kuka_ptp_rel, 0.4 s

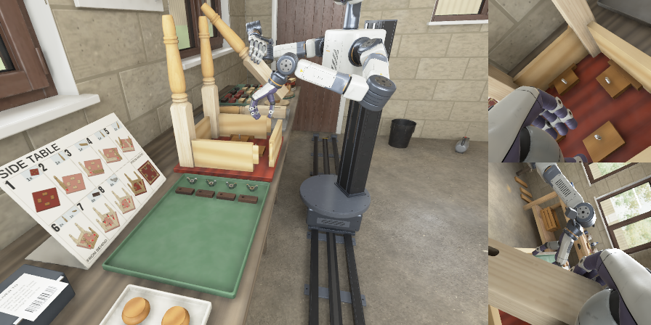R joints 80 31 -58 100 97 -58 -44, 550 32 1118, 41 37 -83, -21 93 31, 54, tips 16 12 125, 21 81 126, 4 81 126, -13 81 122, -28 80 110. L joints 57 58 -44 97 77 -75 -1, 583 307 951, -7 1 -100, -86 51 6, 32, tips 15 -23 124, 21 -70 125, 4 -70 125, -12 -71 121, -28 -73 109. Torso joints 648. Base. Camera 871 1290 1284, -17 -86 -47, -98 22 -3

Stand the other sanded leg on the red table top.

R: PTP_REL {A1 -0.06, A2 -3.23, A3 -0.49, A4 -1.63, A5 -1.96, A6 2.11, A7 -4.75}
R: GRIP(39.0)
R: SET_index({index_x 0.5, index_y 1.1, index_z 0.0})
L: PTP_REL {A1 0.03, A2 -0.02, A3 -0.01, A4 0.08, A5 -0.05, A6 -0.05, A7 0.09}
